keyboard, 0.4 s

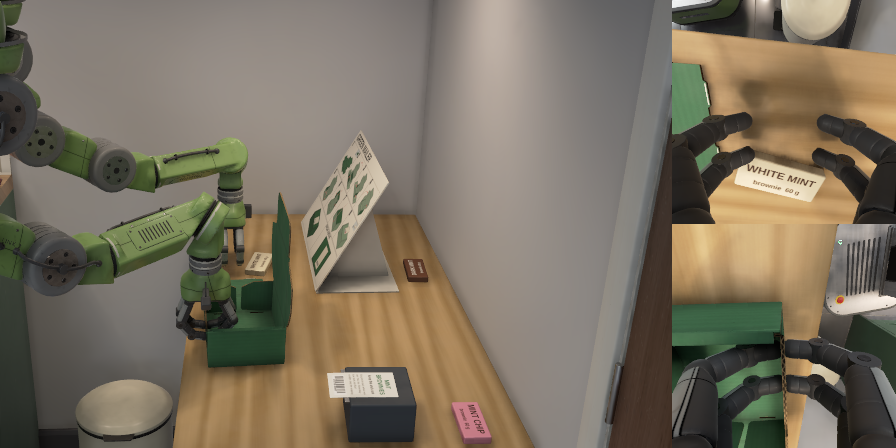R -216 814 1442, -2 99 11, -99 0 -17, 0, tips 18 -7 130, 18 6 131, -18 7 131, -18 -7 131. L -216 837 1853, 0 100 0, -18 0 98, 57, tips 18 36 136, 18 -36 136, -18 -36 136, -18 36 136. Base. Camera 861, 2 37 93, 100 -4 0

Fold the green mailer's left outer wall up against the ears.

R> d1 r4 s5 i5 j1
